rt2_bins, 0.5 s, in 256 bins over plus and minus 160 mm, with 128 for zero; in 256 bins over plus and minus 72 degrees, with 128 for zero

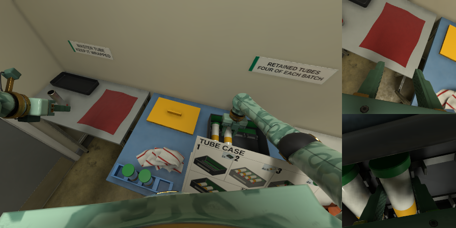R 424 -341 33, -26 10 -96, -29 -96 -2, 41. L 436 367 321, 57 -12 -82, -19 -98 1, 47. Base. Camera 96 -6 716, 58 -5 -81, -8 -100 0

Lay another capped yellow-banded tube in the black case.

0 128 128 138 128 128 128 124 102 108 100 120 117 115 113 128 128 128
